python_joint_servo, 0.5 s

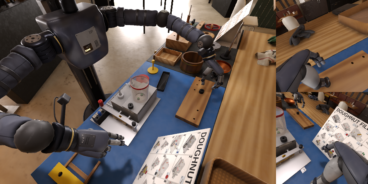R joints 82 71 -78 95 109 -60 -6, 539 -310 167, -16 27 -95, 87 50 -1, 96, tips 16 -10 124, 24 103 125, 6 103 126, -10 40 66, -21 39 59. L joints 86 36 -93 57 92 -43 26, 747 236 108, 0 -32 -95, -100 1 0, 38, tips 15 -20 125, 24 -73 125, 6 -73 125, -10 -41 66, -21 -39 60. Torso joints 623. Base. Camera 762 -371 625, -43 50 -75, 80 60 -5
right.servo_j([1.426, 1.238, -1.360, 1.653, 1.904, -1.043, -0.099])
right.gripper.move(0.096)
right.move_thumb(0.016, -0.010, 0.124)
right.move_index(0.024, 0.103, 0.125)
right.move_middle(0.006, 0.103, 0.126)
right.move_ring(-0.010, 0.040, 0.066)
right.move_little(-0.021, 0.039, 0.059)
left.servo_j([1.503, 0.633, -1.619, 0.997, 1.608, -0.753, 0.449])
left.gripper.move(0.038)
left.move_thumb(0.015, -0.020, 0.125)
left.move_index(0.024, -0.073, 0.125)
left.move_middle(0.006, -0.073, 0.125)
left.move_ring(-0.010, -0.041, 0.066)
left.move_little(-0.021, -0.039, 0.060)
torso.move(0.623)
base.move(0.000, 0.000, 0.000)

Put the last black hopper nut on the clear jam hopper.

right.servo_j([1.424, 1.240, -1.361, 1.656, 1.903, -1.039, -0.099])
right.move_thumb(0.015, -0.010, 0.123)
right.move_index(0.024, 0.105, 0.125)
right.move_little(-0.022, 0.039, 0.059)
left.servo_j([1.454, 0.700, -1.667, 1.098, 1.543, -0.654, 0.592])
left.move_index(0.023, -0.074, 0.125)
left.move_middle(0.006, -0.074, 0.125)
torso.move(0.625)
